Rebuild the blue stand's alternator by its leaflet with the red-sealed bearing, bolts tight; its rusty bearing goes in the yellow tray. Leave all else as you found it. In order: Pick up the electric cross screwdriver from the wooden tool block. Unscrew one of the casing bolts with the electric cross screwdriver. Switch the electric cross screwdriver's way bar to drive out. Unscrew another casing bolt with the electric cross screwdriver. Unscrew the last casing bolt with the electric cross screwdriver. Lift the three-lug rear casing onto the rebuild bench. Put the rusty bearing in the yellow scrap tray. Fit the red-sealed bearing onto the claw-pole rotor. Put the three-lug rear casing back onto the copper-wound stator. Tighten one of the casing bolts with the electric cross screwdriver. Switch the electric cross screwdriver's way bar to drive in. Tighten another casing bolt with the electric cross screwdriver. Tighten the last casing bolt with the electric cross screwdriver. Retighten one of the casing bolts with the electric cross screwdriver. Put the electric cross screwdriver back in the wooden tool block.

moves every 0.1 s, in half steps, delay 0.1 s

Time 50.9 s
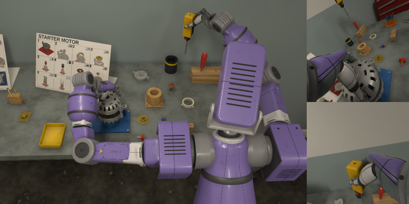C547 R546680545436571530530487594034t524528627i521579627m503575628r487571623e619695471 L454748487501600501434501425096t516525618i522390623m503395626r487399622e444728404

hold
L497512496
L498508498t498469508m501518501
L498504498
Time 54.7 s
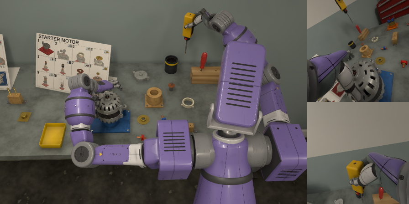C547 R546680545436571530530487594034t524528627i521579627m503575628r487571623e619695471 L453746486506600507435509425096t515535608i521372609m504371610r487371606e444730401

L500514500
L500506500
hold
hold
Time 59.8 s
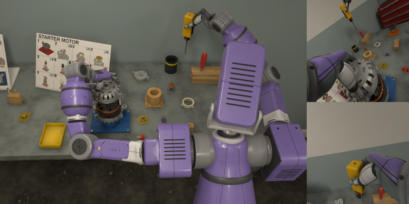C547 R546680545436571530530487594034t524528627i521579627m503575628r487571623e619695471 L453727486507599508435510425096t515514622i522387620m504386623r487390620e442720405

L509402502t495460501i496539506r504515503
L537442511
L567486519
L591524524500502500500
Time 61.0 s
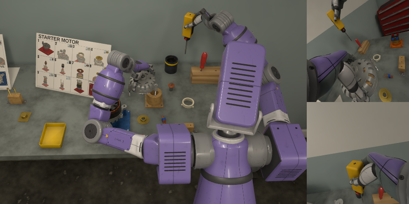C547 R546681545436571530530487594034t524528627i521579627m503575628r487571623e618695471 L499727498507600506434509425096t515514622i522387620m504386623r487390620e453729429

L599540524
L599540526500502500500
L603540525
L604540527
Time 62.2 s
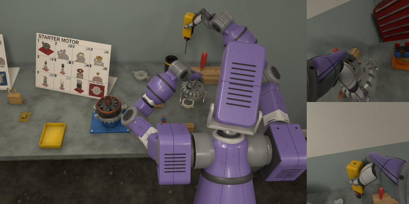C547 R546681545436571530530487594034t524528627i521579627m503575628r487571623e618695471 L559753514508600505432509427096t515515621i522387621m504387623r487390620e487743453

L599542526
L595540525500502500500
L586534523i496541506r504516503
L559522516
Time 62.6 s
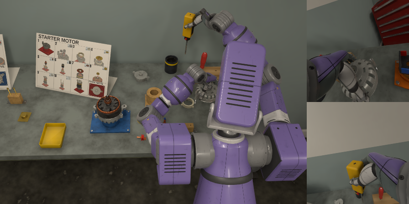C547 R546681545436571530530487594034t524528627i521579627m503575628r487571623e618695471 L579762519508600504432509428096t515515621i522387621m504387623r487390620e504745458

L526510509
L505500503
hold
hold
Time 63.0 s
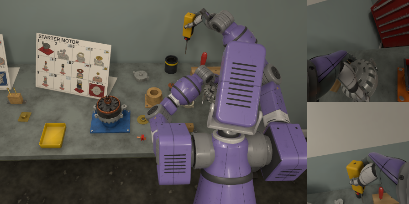C547 R546681545436571530530487594034t524528627i521579627m503575628r487571623e619695471 L587765521508600504431509428096t516515621i522387621m504387623r487390620e511744459

hold
hold
L498512500500500498500e493502497
L498526500e492508493
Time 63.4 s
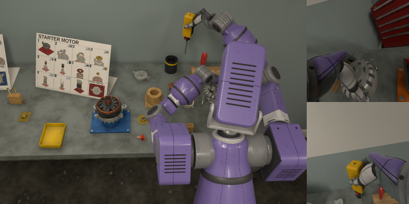C547 R546681545436571530530487594034t524528627i521579627m503575628r487571623e619695471 L587765521508600505431509428096t516515621i522387621m504387623r487390620e511745459

L498530500500500498500
L500522500
L500522498t497461502i496542505
L500522498
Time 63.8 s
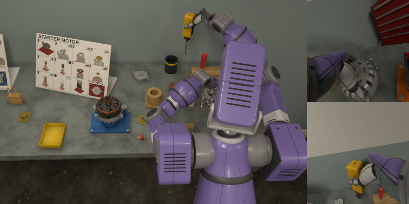C547 R546681545436571530530487594034t524528627i521579627m503575628r487571623e619695471 L587771521509599504431510428096t516515621i521387621m504387623r487390620e510747458

L500522500
L500520500
L500520498
L500518498
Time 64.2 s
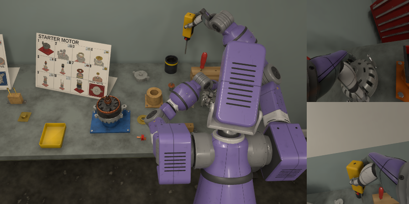C547 R546681545436571530530487594034t524528627i521579627m503575628r487571623e619695471 L587777521509599504432510428096t516515621i521387621m504387623r487391620e510749456

L500514500
L500512500
L502510500
L502510498
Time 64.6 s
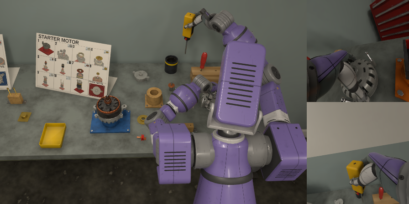C547 R546680545436571530530487594034t524528627i521579627m503575628r487571623e619695471 L587780521510599504431510428096t516515621i521387621m504387623r487391620e510750455

L500508498
hold
hold
Lt495461502m503520503r505516504
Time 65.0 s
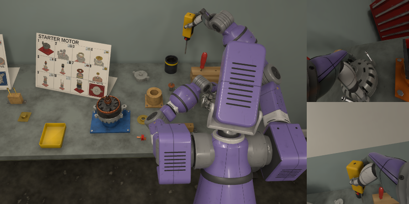C547 R546680545436571530530487594034t524528627i521579627m503575628r487571623e619695471 L587780521509599505431510428096t516515621i521387621m504387623r487391620e510750455

Lt497480504i497521506m502510502r503508502
L500502498t501500500i500500501m500501500r500501500
L500500500t500501499i500499499m500499499r500499499
Lt500501499i500499499m500499499r500499499
Lt499502499i499499499m500498499r501498499
Lt499502498i499498498m500498498r500497498
Lt499507495i500493494m500493494r500491493
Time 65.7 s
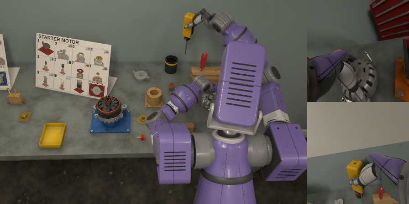C547 R546681545436571530530487594034t524528627i521579627m503575628r487571623e619695471 L587780521509599504431510428096t516518620i522384619m504385621r487388619e510750455

Lt499512492i500491492m500491492r500492494
Lt499510494i500493495m500493494r500491493
Li500497498r500494496
Lt500501499
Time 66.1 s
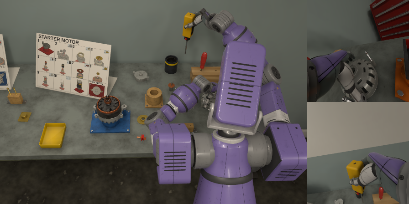C547 R546680545436571530530487594034t524528627i521579627m503575628r487571623e619695471 L587780521509599504432510428096t515530613i521376612m504376614r487379612e510750455

hold
hold
L500474498
L500448500
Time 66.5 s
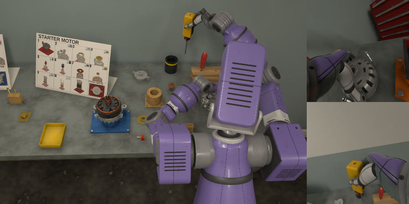C547 R546681545436571530530487594034t524528627i521579627m503575628r487571623e619695471 L587780521509599504432510428096t515531612i521376612m504375613r487375610e510750455

L502432500
L502434500
L502432500
L500440500
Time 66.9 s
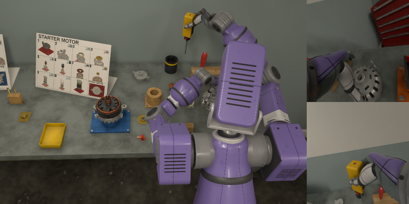C547 R546680545436571530530487594034t524528627i521579627m503575628r487571623e619695471 L587766521509599505432510428096t515531612i521376612m504375613r487375610e510746458

L500460500
hold
hold
hold
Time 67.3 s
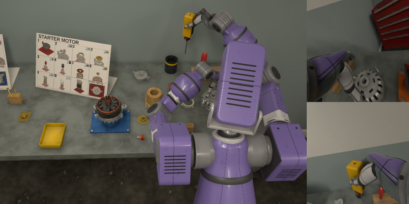C547 R546681545436571530530487594034t524528627i521579627m503575628r487571623e619695471 L587760521509599504432510428096t515531612i521376612m504375613r487375610e511742460

Li500501501
Lt500496503i501505504m501503502r500508503
Lt502491507i502511509m501509507r500542506
Lt501485509i502513509m502514510r502576482
Lt500485508i502514508m502515509r503571459
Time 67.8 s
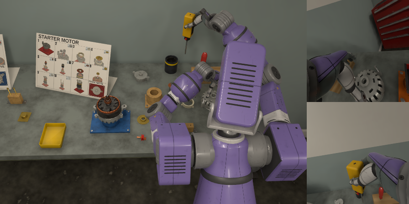C547 R546680545436571530530487594034t524528627i521579627m503575628r487571623e619695471 L587760521509599504431510428096t516525617i523382618m505381618r486403616e511742460

Lt501490505r506539453
Li500505502r503510473
Lt499498501r500502491
Lr500500496
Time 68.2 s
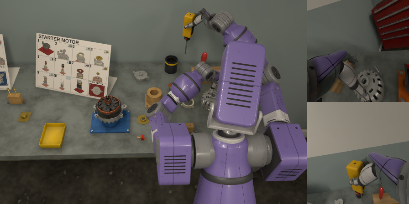C547 R546680545436571530530487594034t524528627i521579627m503575628r487571623e619695471 L587760521509599504431510428096t517513623i524394624m506393625r490460569e511742460

L478494494t498495501i500505501m500507500r500500497
L438482484498500500500t499489501i500511501m500512500e445498491
L405474475498500502500t500487501i500515501m500513500e417498485
L392472473t500488501i500512500m500513501
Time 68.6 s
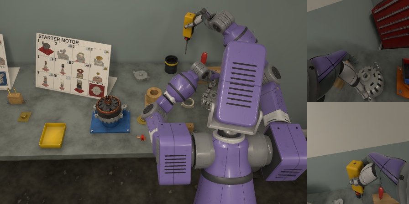C547 R546680545436571530530487594034t524528627i521579627m503575628r487571623e619695471 L579757520509600504432509428088t514506624i523403626m506402625r490460566e506742459

L392474471498500502500i500511500m500513501
L394472473i500511500m500512500
L394472473496500503500t500499498i500505500m500505500
L394472473t500494499i500505500m500505500
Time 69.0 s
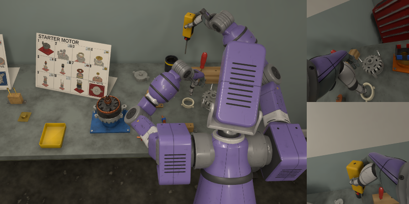C547 R546680545436571530530487594034t524528627i521579627m503575628r487571623e619695471 L555751513508600504432508428062t515496625i523419626m506418625r490460566e485741452

L392472471t500491500i500503500
L392474471498500502500t500501500i500501500m500501500
L394472473t501489499i500508499m500507498r500500499
L396472473496500503500t500499500i500501500m500501500r499500500
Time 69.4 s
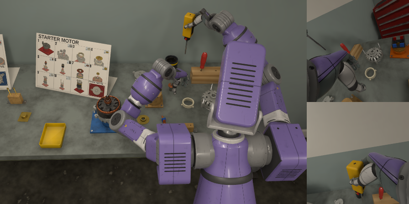C547 R546680545436571530530487594034t524528627i521579627m503575628r487571623e619695471 L536746508507600504432507427055t515491625i523421626m506421626r490460566e473740446

L392472473t500496500
L394472473498502502500t500499500r500500501
L392472471499500504500t500498500m500499500
L394474473
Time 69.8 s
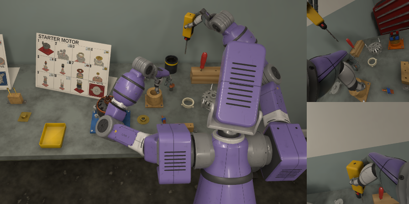C547 R546681545436571530530487594034t524528627i521579627m503575628r487571623e619695471 L514741503505600503431505428049t515485625i523422626m506422626r490460566e461735436

L397472475498500502500
L394472473
L394472473496500503500
L396474473
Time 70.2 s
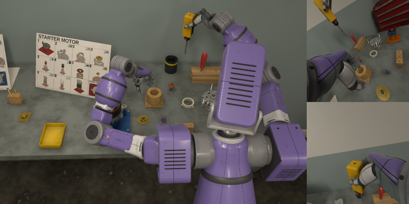C547 R546681545436571530530487594034t524528627i521579627m503575628r487571623e619695471 L492735497504600502431504428048t515485625i523422626m506422625r490460566e451729425

L394474473498500502500e473464457
L396474473499500504500
L394472471
L394472473498500502500
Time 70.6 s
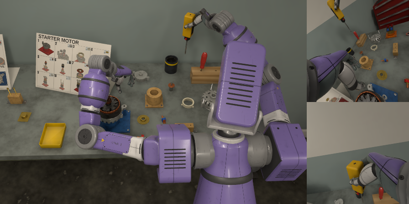C547 R546680545436571530530487594034t524528627i521579627m503575628r487571623e619695471 L470730492502600501431502428048t515484625i523422626m506422625r490460566e446723416

L409490476498500502500
L437522482
L465538491
L485528497498500502500
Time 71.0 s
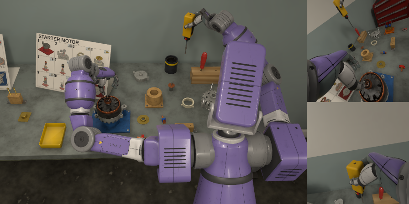C547 R546680545436571530530487594034t524528627i521579627m503575628r487571623e619695471 L454730488501600500431501428048t515484625i523422626m506422625r490460566e443719411

L496510499
hold
hold
hold
L500522498
